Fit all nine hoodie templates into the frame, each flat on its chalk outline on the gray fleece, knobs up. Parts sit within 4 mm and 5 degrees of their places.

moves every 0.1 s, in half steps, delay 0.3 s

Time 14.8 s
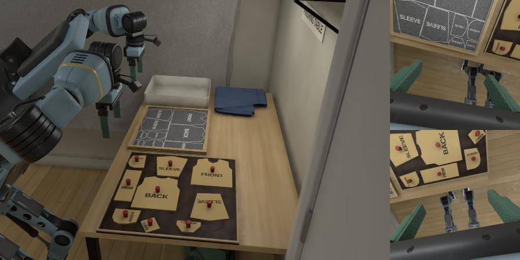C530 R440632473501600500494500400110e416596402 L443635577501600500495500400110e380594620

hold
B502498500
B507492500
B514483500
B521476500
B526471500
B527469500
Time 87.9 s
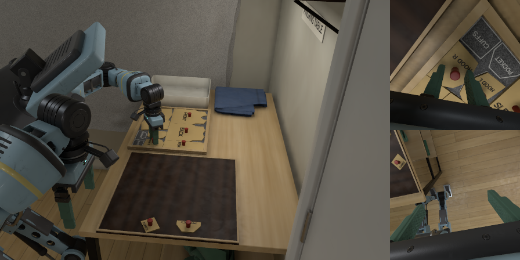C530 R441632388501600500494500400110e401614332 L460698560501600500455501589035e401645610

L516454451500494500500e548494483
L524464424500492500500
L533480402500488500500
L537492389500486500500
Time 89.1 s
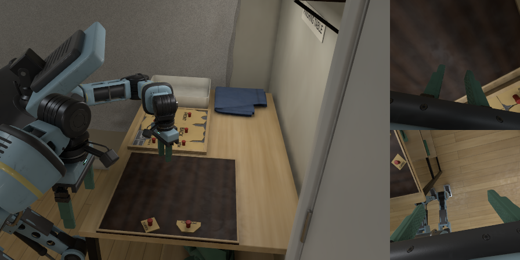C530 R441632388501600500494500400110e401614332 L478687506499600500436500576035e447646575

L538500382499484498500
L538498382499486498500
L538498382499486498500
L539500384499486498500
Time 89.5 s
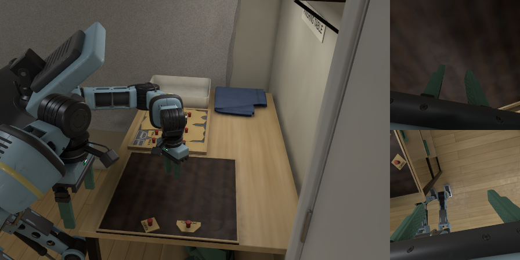C530 R441632388501600500494500400110e401614332 L486688481500600500427500568035e457645551

L540504385499486498500
L535510396499486498500e489486381
L530520414499490498500
L523522440497492499500
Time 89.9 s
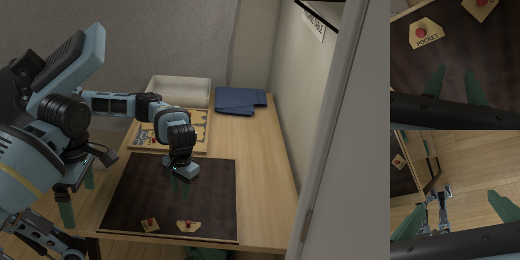C530 R441632388501600500494500400110e401614332 L494688456499600500420500560035e459643523

L512520468
L508512487
hold
hold
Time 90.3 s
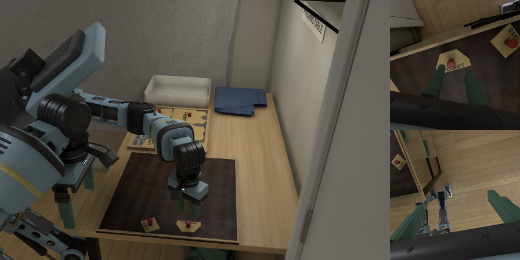C530 R441632388501600500494500400110e401614332 L499692442499600499417500555035e456643506

hold
hold
hold
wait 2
L502510499
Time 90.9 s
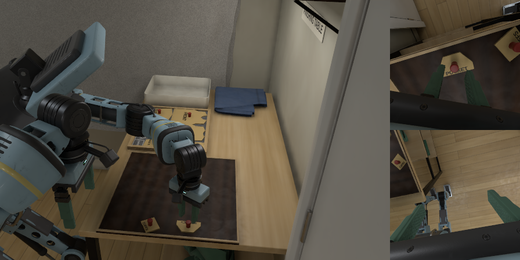C530 R441632388501600500494500400110e401614332 L499692442500600499417500555035e456643505

L503522501
L502530499
L500530500
L500522500
L501512502499500498465
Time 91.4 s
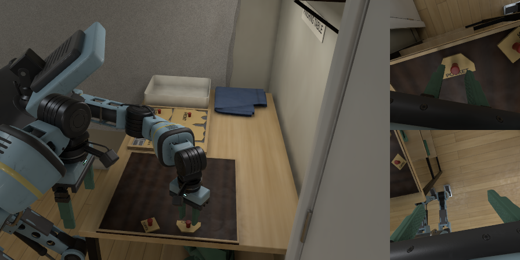C530 R441632388501600500494500400110e401614332 L500696442500600499417500555035e455645505

hold
L500502500
hold
L499500498
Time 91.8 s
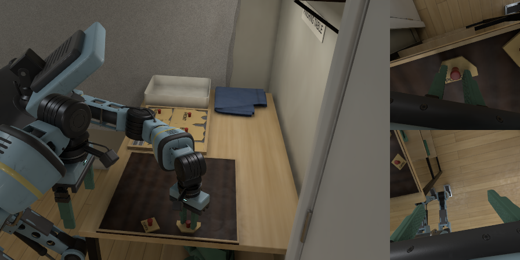C530 R441632388501600500494500400110e401614332 L500699442500600498417501555016e455647505

L499496498
L498488501
L498470508501498502500
L493454519503494501500
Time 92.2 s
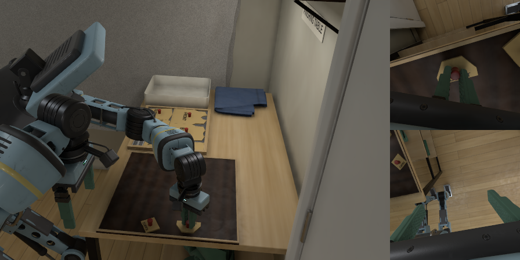C530 R441632388501600500494500400110e401614332 L499699442500600498417501555015e455647505

L484448544502484499500e516476561
L473450572500476500500
L462466599498468501500
L455482613498462501500
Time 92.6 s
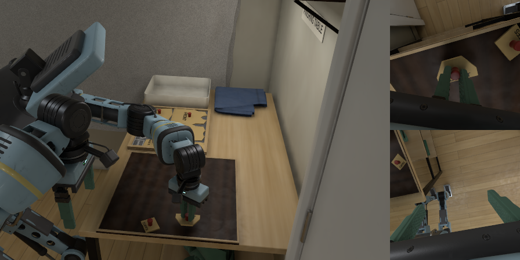C530 R441632387501600500494500400110e401614332 L498691446501600499414501551015e457643511

L451494623501460502500e495514635
L451498623502458503500e485504630
L451502623501458502500e475488629
L450502624501458502500e463488630
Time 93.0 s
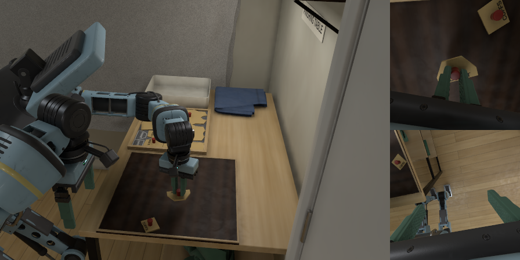C530 R441632388501600500494500400110e401614332 L488685469501600498404502527015e459644539

L450500624499458503500e453496622
L450502624499460503500e443502614
L451502623501460502500e431502614
L450502621501458502500e423500605
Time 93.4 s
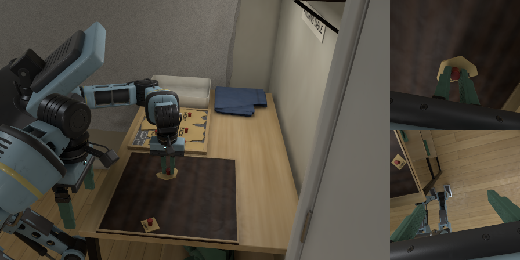C530 R441632388501600500494500400110e401614332 L478685495501600499400501496015e451643566

L449502622501458502500e410500604
L450500624501458502500e401496596
L451500623499458503500e391496588
L450502621498460501500e380492579
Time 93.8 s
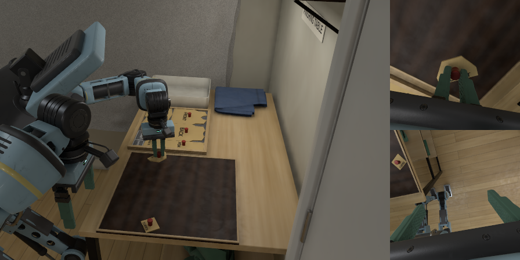C530 R441632388501600500494500400110e401614332 L467686521501600499406501466015e435643590

L450502621500460500500e371490570
L450502621501458502500
L453512617501460502500
L455522611501462502500
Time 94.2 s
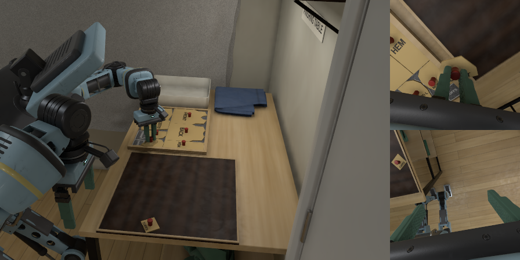C530 R441632388501600500494500400110e401614332 L456686547501600499420500440015e409641607

L462536592500470500500
L473542568500478500500
L485534539500486500500
L494520516
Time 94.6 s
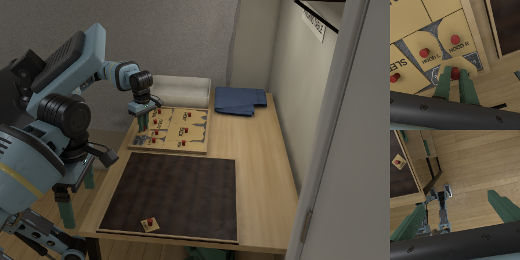C530 R441632388501600500494500400110e401614332 L447690570501600499440500420015e383640613

hold
hold
hold
L501500502
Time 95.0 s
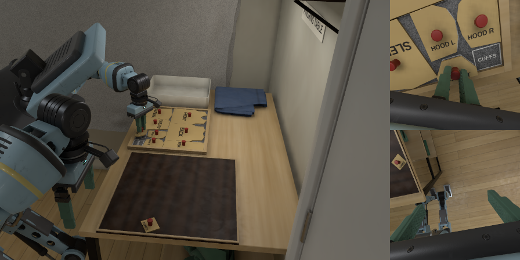C530 R441632388501600500494500400110e401614332 L444695575501600499445500417015e377639614

hold
L501506502
L503510501
L502512499
L500512500
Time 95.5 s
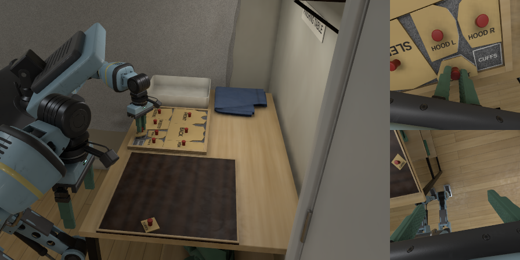C530 R441632388501600500494500400110e401614332 L444696576501600499445500417015e377639614

L498510501
L498506504
L499504503
L498504501
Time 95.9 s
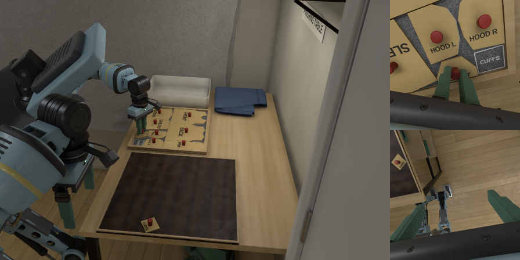C530 R441632388501600500494500400110e401614332 L445698576501600499445500417015e378639614

L500504500
hold
hold
L500502500498498501520
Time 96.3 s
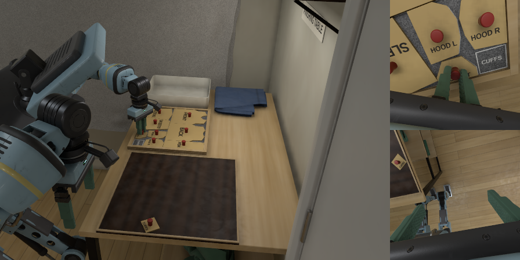C530 R441632388501600500494500400110e401614332 L444699576501600499445500417015e377639614

hold
L500502500500500500500
hold
L500496500
L500492500
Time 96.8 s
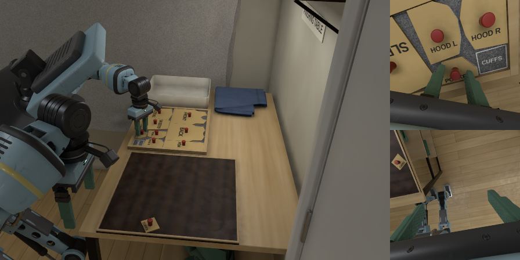C530 R441632388501600500494500400110e401614332 L444699576500600499445499416035e377639614

L499478496
L501462487
L507454467
L512456437
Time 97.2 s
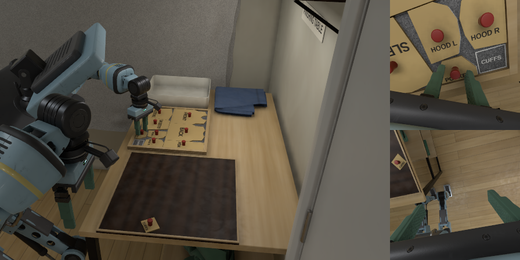C530 R441632388501600500494500400110e401614332 L444697576501600499445499416035e377639614

L517468410
L522484388
L523494375e628514466
L524498369e634512453
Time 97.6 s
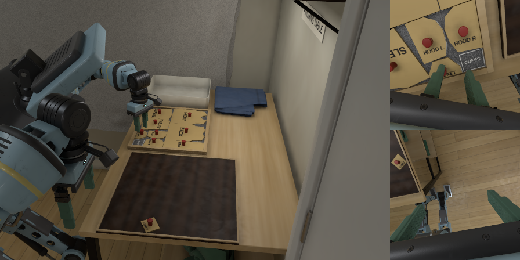C530 R441632388501600500494500400110e401614332 L447688563501600499445499416035e388640613

L524500369500498500500
L524502372500498500500
L524500372
L524500369e613506399
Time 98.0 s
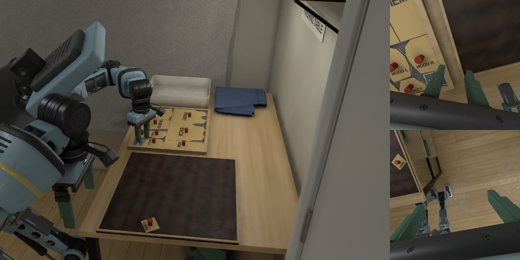C530 R441632388501600500494500400110e401614332 L452687536500600499445499416035e417643603

L524500369
L523498370
L523498370
L523500370
